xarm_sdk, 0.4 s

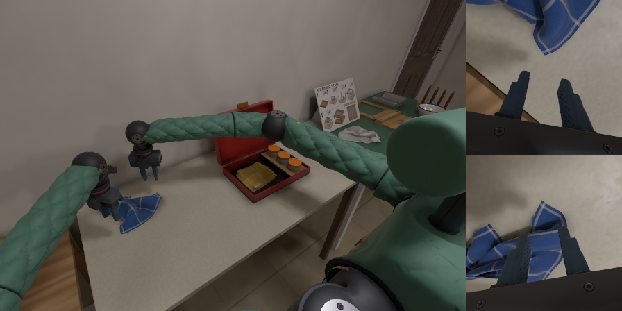R 837 322 908, 0 0 -100, -53 -85 0, 34. L 718 497 909, 0 0 -100, -80 -60 0, 35. Base. Camera 57 457 1531, 67 -47 -58, -57 -82 1
right.set_servo_cartesian([836.7, 322.4, 908.5, 179.9, -0.2, -32.0])
right.set_gripper_position(263)
left.set_servo_cartesian([718.4, 497.1, 908.5, 179.8, 0.0, -52.9])
left.set_gripper_position(272)
base.move(0.0, 0.0, 0.0)

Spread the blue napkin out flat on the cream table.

right.set_servo_cartesian([834.3, 320.5, 849.3, 180.1, -0.1, -31.1])
left.set_servo_cartesian([731.3, 477.7, 850.1, 180.0, 0.1, -52.2])
base.move(0.1, 0.0, 0.0)
